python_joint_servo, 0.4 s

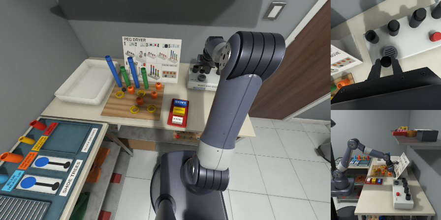R joints 8 36 71 -2 49 5, 649 -92 170, 41 -9 -91, -22 -98 0, 30. Torso joints 480. Base. Head 0 56. Camera 12 153 643, 56 0 -83, 0 -100 0
arm.servo_j([0.145, 0.625, 1.236, -0.039, 0.849, 0.094])
arm.gripper.move(0.030)
torso.move(0.480)
base.move(0.000, 0.000, 0.000)
head.move(0.000, 0.978)

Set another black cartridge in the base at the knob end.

arm.servo_j([0.290, 0.756, 1.018, -0.026, 0.935, 0.066])
arm.gripper.move(0.025)
